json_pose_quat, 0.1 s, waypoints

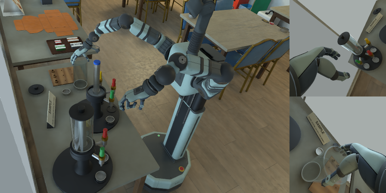R 542 -501 975, 1 0 -100, 100 0 1, 81, tips 11 -17 100, 18 92 102, 3 90 105, -11 88 102. L 569 275 1287, -1 0 -100, -93 37 1, 55, tips 13 -5 104, 20 -73 105, 6 -73 106, -8 -34 55. Base. Camera 929 827 1939, -45 -60 -66, -87 47 16
{"right": {"position": [0.542, -0.501, 0.975], "rotation": [0.005, 0.706, 0.708, 0.004], "gripper": 0.081, "thumb": [0.011, -0.017, 0.100], "index": [0.018, 0.092, 0.102], "middle": [0.003, 0.090, 0.105], "ring": [-0.011, 0.088, 0.102]}, "left": {"position": [0.569, 0.275, 1.287], "rotation": [0.005, 0.562, -0.827, -0.001], "gripper": 0.055, "thumb": [0.013, -0.005, 0.104], "index": [0.020, -0.073, 0.105], "middle": [0.006, -0.073, 0.106], "ring": [-0.008, -0.034, 0.055]}, "base": [0.000, 0.000, 0.000]}

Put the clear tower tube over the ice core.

{"right": {"position": [0.540, -0.498, 1.012], "rotation": [-0.001, 0.706, 0.708, 0.004], "gripper": 0.080, "thumb": [0.009, -0.001, 0.104], "index": [0.017, 0.071, 0.107], "middle": [0.004, 0.077, 0.106], "ring": [-0.009, 0.080, 0.104]}, "left": {"position": [0.571, 0.274, 1.287], "rotation": [0.002, 0.560, -0.829, 0.000]}}
